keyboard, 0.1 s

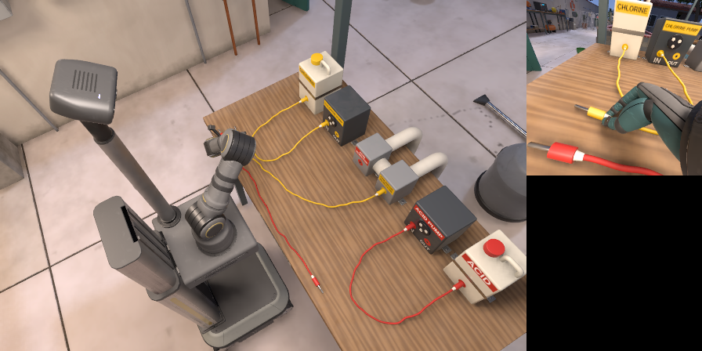R -222 1234 908, -16 81 57, 96 0 27, 0, tips 14 30 105, 14 45 106, 6 37 57. Base. Camera 2106, -8 86 50, 100 10 0

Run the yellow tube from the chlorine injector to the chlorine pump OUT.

> d6 r13 s2 e2 thumb 0 -2 1 index 0 2 1
